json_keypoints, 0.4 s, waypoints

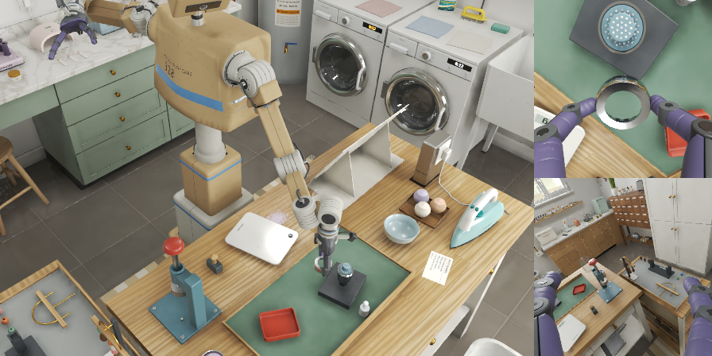R 359 -184 619, 56 79 -27, 71 -62 -33, 126, tips 0 -74 146, 0 74 147. L 126 685 136, -1 0 -100, 67 74 -1, 51, tips 0 35 146, 0 -34 146. Base. Camera 971 1247 1392, -53 -51 -67, -70 71 2
{"right": {"points": [292.3, -278.4, 651.1, 307.2, -138.9, 643.4, 411.2, -229.2, 594.6], "thumb": [0.0, -74.4, 146.1], "index": [0.0, 73.6, 146.7]}, "left": {"points": [127.2, 685.0, 256.3, 150.0, 711.1, 136.0, 102.2, 658.1, 136.6], "thumb": [0.0, 34.5, 145.9], "index": [0.0, -33.5, 146.2]}, "base": [0.0, 0.0, 0.000]}

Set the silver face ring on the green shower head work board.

{"right": {"points": [292.1, -278.3, 651.0, 306.9, -138.8, 643.5, 411.0, -229.0, 594.7]}, "left": {"points": [166.5, 647.7, 181.8, 195.2, 645.9, 61.9, 138.7, 649.6, 61.7], "thumb": [0.0, 9.6, 138.5], "index": [0.0, -0.1, 135.2]}, "base": [-0.1, -0.1, 0.000]}
